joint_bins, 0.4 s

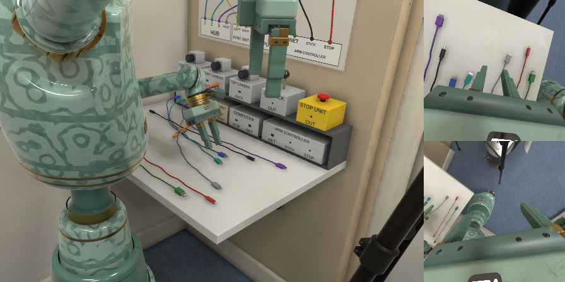R joints 141 64 -118 122 153 -115 92, 349 -298 451, 0 0 -100, 0 -100 0, 110. L joints -11 20 -8 126 63 -98 2, 336 184 107, 33 -38 -87, -74 -67 1, 33. Torso joints 439. Base. Camera 205 -860 611, 11 90 -43, 99 -10 4

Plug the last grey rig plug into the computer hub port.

128 128 128 128 127 128 128 255 139 110 98 84 104 161 78 75 129 128 128 128
